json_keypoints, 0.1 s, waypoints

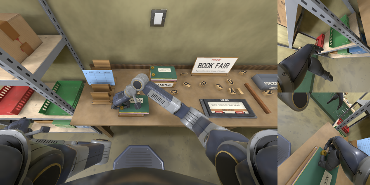R 374 104 55, 0 0 -100, -16 99 0, 12, tips 19 29 106, 18 67 108, 6 45 69, -10 42 62, -22 40 56. L 227 543 85, -6 34 -94, -85 -51 -13, 96, tips 15 12 123, 21 -106 124, 4 -106 125, -13 -107 122, -28 -104 102. Base. Head 0 56. Camera 103 1 628, 56 0 -83, 0 -100 0
{"right": {"points": [374.4, 103.8, 174.8, 376.4, 87.8, 54.8, 371.2, 119.6, 54.8], "thumb": [18.8, 28.7, 105.7], "index": [18.1, 66.7, 108.3], "middle": [6.1, 45.1, 69.0], "ring": [-9.9, 42.1, 61.7], "little": [-21.9, 40.4, 56.4]}, "left": {"points": [234.4, 502.7, 197.4, 177.3, 513.7, 77.5, 275.8, 573.2, 92.2], "thumb": [15.1, 12.0, 123.1], "index": [21.1, -105.7, 124.2], "middle": [4.0, -106.2, 125.3], "ring": [-12.5, -106.9, 121.5], "little": [-28.1, -104.4, 102.2]}, "base": [0.0, 0.0, 0.000], "head": [0.001, 0.977]}

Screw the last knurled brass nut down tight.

{"right": {"points": [374.9, 103.8, 174.8, 377.1, 87.8, 54.8, 371.9, 119.8, 54.8], "thumb": [10.0, 29.3, 105.6], "index": [25.4, 65.4, 108.2], "middle": [6.1, 45.1, 68.2], "little": [-21.7, 40.5, 56.6]}, "left": {"points": [234.0, 502.2, 197.8, 177.5, 514.1, 77.6, 276.6, 572.4, 92.8]}, "base": [0.5, -0.7, 0.000], "head": [0.000, 0.972]}
